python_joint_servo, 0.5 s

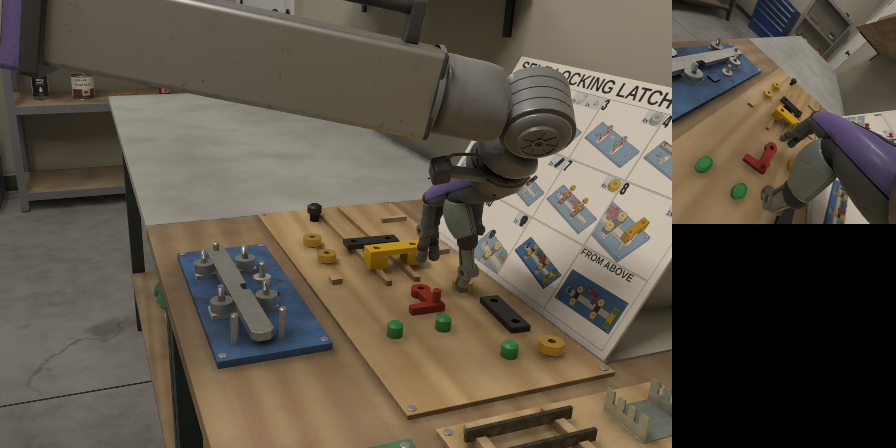R joints -47 80 306 36 -92 -110, 471 605 57, 0 1 -100, -90 44 1, 67, tips 15 7 122, 23 89 123, 6 89 123, -8 32 78, -18 32 70. Torso joints 705. Base. Camera 872 -12 376, -64 68 -35, 72 69 3
arm.servo_j([-0.820, 1.391, 0.306, 0.622, -1.598, -1.918])
arm.gripper.move(0.067)
arm.move_thumb(0.015, 0.007, 0.122)
arm.move_index(0.023, 0.089, 0.123)
arm.move_middle(0.006, 0.089, 0.123)
arm.move_ring(-0.008, 0.032, 0.078)
arm.move_little(-0.018, 0.032, 0.070)
torso.move(0.705)
base.move(0.000, 0.000, 0.000)

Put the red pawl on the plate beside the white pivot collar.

arm.servo_j([-0.842, 1.357, 0.301, 0.624, -1.563, -1.927])
arm.move_thumb(0.015, 0.006, 0.122)
arm.move_ring(-0.009, 0.031, 0.077)
arm.move_little(-0.018, 0.032, 0.071)
